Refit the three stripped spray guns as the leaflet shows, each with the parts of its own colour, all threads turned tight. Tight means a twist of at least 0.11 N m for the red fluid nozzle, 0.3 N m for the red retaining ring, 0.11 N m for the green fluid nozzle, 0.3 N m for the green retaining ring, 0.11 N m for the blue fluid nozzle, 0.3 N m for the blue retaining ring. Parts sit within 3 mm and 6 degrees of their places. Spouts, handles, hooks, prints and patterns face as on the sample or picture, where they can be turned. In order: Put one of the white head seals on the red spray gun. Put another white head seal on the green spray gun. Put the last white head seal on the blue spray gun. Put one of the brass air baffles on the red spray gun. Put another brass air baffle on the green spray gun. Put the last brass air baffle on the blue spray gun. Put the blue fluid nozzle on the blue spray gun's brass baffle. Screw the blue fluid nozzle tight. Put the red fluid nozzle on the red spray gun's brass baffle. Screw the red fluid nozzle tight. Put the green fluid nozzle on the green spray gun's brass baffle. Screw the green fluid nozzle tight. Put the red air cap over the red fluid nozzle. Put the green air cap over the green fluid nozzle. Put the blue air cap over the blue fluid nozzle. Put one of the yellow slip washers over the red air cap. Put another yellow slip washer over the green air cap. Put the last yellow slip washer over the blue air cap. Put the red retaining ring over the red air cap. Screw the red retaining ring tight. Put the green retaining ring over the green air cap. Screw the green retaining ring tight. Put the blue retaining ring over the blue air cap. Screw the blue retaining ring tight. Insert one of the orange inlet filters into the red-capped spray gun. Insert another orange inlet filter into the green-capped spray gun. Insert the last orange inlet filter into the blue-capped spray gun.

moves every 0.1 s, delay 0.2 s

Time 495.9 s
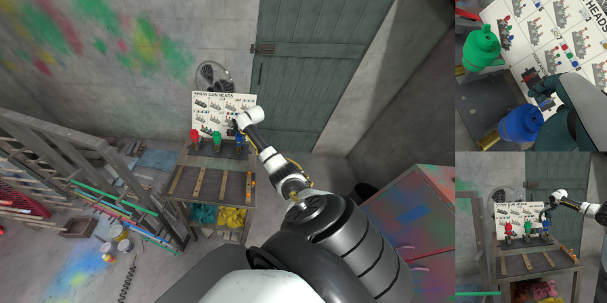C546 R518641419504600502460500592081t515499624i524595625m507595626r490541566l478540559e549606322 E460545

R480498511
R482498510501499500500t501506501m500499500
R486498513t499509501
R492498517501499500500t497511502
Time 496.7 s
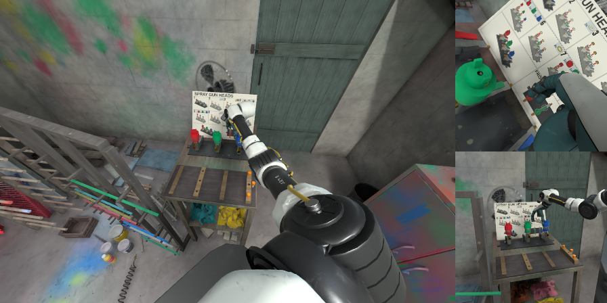C546 R507641432500600500460500592081t522499624i524595625m506594626r490541566l479539559e530596332 E460545

R522500504t487500500
R522499497t490495499
R519499491500499500500t493491499
R516499486t497488499
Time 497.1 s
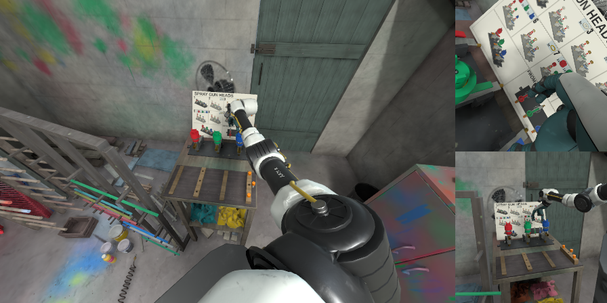C546 R513641435500600500458500591069t513511625i524595625m506594626r490541566l479539559e531591333 E460545

R511499482500499500500t501486499
R504499478500499500500t505486499
R498499477500499500500t507487499
R491499480500499500500t510492499
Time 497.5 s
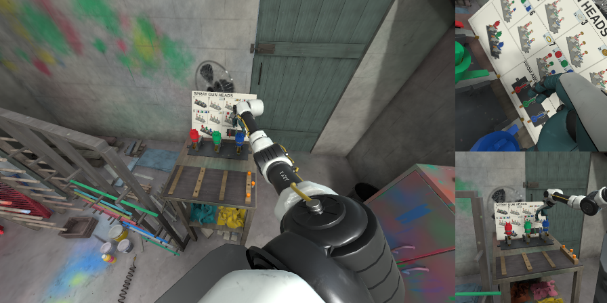C546 R518641431500600500457500590077t505503624i524595625m506594626r490541566l479539559e539598329 E460545

R486499484t512496500
R481499490t510501501
R480498496500500500500t510504501
R480498503500499500500t508507501
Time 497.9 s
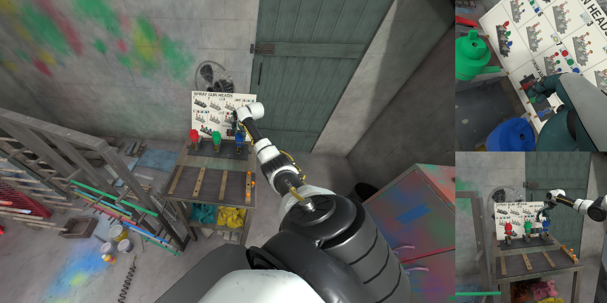C546 R515641425500600500456500590089t511491622i524595625m506594626r490541566l479539559e542603326 E460545

R483499508t504508501
R489499514t499508501
R494499516t496507501
R501497517500499500500t494506501
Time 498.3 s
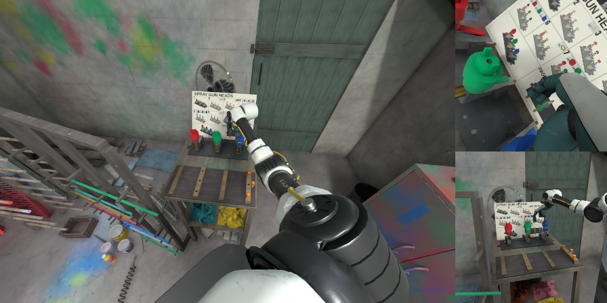C546 R508642427500600500455500589084t523496624i524595625m506594626r490541566l479539559e534600329 E460545

R507498515t491505501
R514497512t490503501
R519498507501499499500t487500500
R522499501t486496499
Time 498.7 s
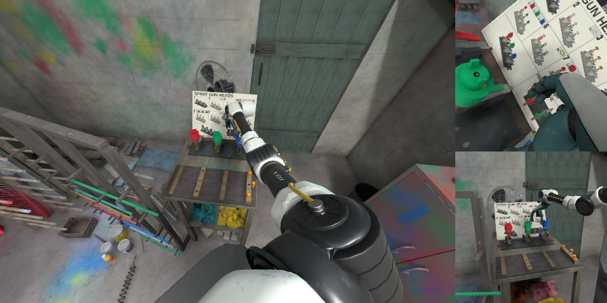C546 R508642434500600499455500589076t524503625i524595625m506594626r490541566l479539559e529591334 E460545

R522500495t487492498
R520500488500498500500t491487498
R516500482t496484498
R508499479t501484498
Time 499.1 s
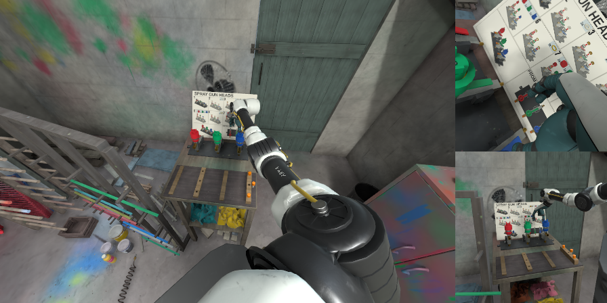C546 R515641435500600500454500589069t510510625i524595625m506594626r490541566l479539559e534592333 E460545

R501499478t505488499
R494498480500499500500t507493500
R489499482t509498501
R484499487t508502501
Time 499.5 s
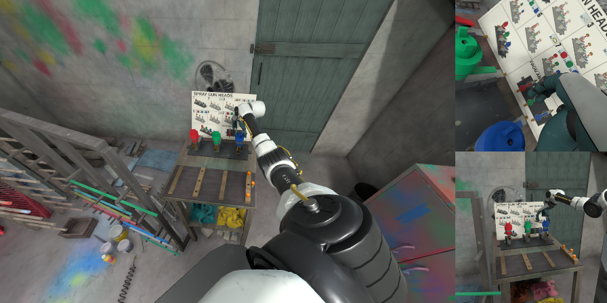C546 R517642428500600500453500588087t507493623i524595625m506594626r490541566l479539559e542600328 E460545

R482499493t507505501
R481498500500499500500t505508501
R482498506t504509501
R485498512t501510501
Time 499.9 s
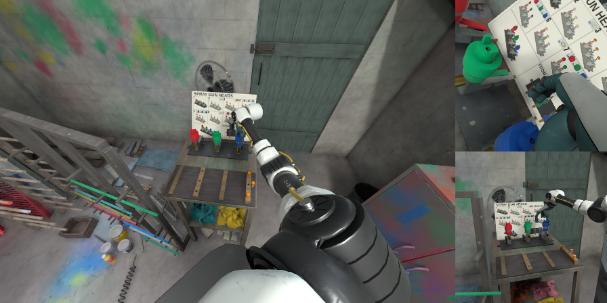C546 R512642425500600500452500588089t515490623i524595625m506594626r490541566l479539559e540603326 E460545

R491498516t498509501
R497498518t495508501
R504498518501499499500t493507501
R511498515501498499500t490505501
